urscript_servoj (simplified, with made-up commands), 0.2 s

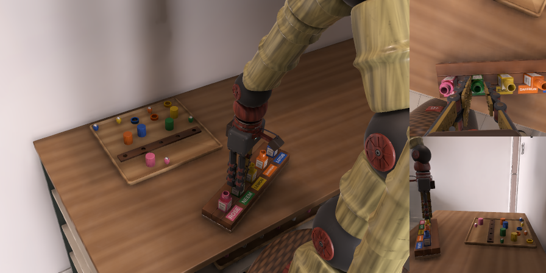R joints 27 -7 37 121 1 29 -32, 356 -164 95, 1 0 -100, 8 -100 0, 25. Torso joints 182. Base. Camera -36 504 878, 47 -61 -65, -77 -63 4
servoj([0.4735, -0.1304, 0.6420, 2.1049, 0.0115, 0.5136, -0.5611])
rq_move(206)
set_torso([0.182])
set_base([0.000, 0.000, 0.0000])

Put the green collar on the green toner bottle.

servoj([0.4730, -0.1293, 0.6437, 2.1056, 0.0086, 0.5122, -0.5585])
rq_move(177)
set_base([0.000, 0.000, 0.0001])
